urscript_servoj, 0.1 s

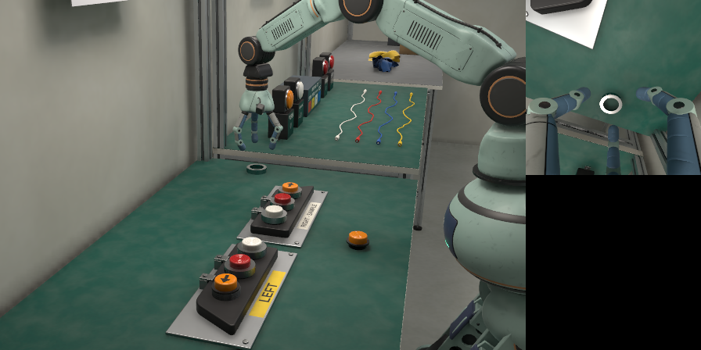R joints 23 53 62 3 60 -16, 584 -250 902, -1 1 -100, 99 -14 -1, 74, tips 0 -45 146, 39 23 147, -39 23 146. Torso joints 291. Base. Camera 160 1222 1368, 25 -91 -34, -96 -27 1
servoj([0.3971, 0.9237, 1.0748, 0.0573, 1.0467, -0.2835])
rq_move(122)
set_thumb([0.000, -0.045, 0.146])
set_index([0.039, 0.023, 0.147])
set_middle([-0.039, 0.023, 0.146])
set_torso([0.291])
set_base([0.000, 0.000, 0.0000])

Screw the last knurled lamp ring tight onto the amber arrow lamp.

servoj([0.4430, 1.0374, 0.9031, 0.0595, 1.0983, -0.4494])
set_thumb([0.000, -0.045, 0.147])
